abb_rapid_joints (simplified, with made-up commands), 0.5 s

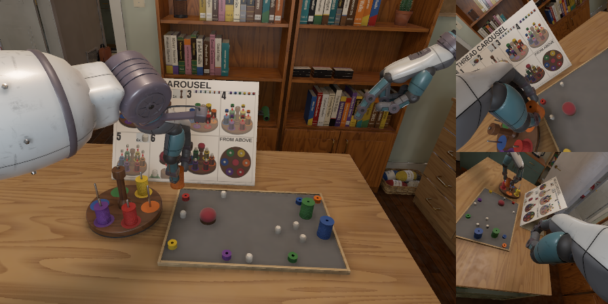R joints 130 53 -73 86 111 -78 -32, 802 -261 251, 0 0 -100, 39 92 0, 0, tips 44 96 117, 40 136 150, 8 50 80. L joints 149 62 -106 116 75 -63 47, 745 250 158, 0 0 -100, -98 20 0, 23, tips 21 -36 153, 34 -79 154, 9 -80 154. Torso joints 280. Camera 181 204 530, 86 -10 -50, -10 -99 3
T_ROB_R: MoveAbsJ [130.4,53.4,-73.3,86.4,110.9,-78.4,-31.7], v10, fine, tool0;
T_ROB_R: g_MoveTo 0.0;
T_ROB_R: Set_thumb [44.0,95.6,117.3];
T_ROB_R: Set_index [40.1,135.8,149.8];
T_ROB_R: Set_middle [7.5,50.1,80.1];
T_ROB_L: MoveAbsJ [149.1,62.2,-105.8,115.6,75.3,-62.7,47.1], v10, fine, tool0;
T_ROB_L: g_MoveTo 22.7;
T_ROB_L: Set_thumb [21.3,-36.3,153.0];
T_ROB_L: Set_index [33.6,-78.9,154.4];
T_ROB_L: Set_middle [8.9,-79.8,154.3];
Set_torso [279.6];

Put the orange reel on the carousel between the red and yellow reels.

T_ROB_R: MoveAbsJ [130.5,53.4,-73.3,86.3,111.0,-78.5,-31.7], v10, fine, tool0;
T_ROB_R: Set_thumb [43.9,95.6,117.3];
T_ROB_R: Set_index [40.4,135.6,149.4];
T_ROB_R: Set_middle [7.5,49.5,80.4];
T_ROB_L: MoveAbsJ [147.5,65.3,-105.1,106.3,83.7,-57.6,26.9], v200, fine, tool0;
T_ROB_L: g_MoveTo 8.1;
T_ROB_L: Set_thumb [22.9,-46.8,150.8];
T_ROB_L: Set_index [32.6,-73.0,152.7];
T_ROB_L: Set_middle [8.7,-74.3,152.3];
Set_torso [278.7];
